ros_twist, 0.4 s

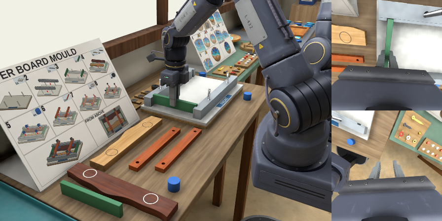R 331 -423 193, 0 0 -100, 48 -88 0, 36. L 470 32 57, 0 0 -100, 0 -100 0, 11. Base. Camera 5 892 515, 45 -77 -45, -86 -50 0

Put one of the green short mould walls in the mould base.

right_twist: {linear: {x: -0.001, y: -0.001, z: 0.000}, angular: {x: 0.00, y: 0.00, z: 0.00}}
right_gripper: {position: 0.036}
left_twist: {linear: {x: 0.000, y: 0.001, z: -0.013}, angular: {x: 0.00, y: 0.00, z: 0.00}}
left_gripper: {position: 0.000}
cmd_vel: {linear: {x: 0.000, y: 0.000}, angular: {z: 0.000}}
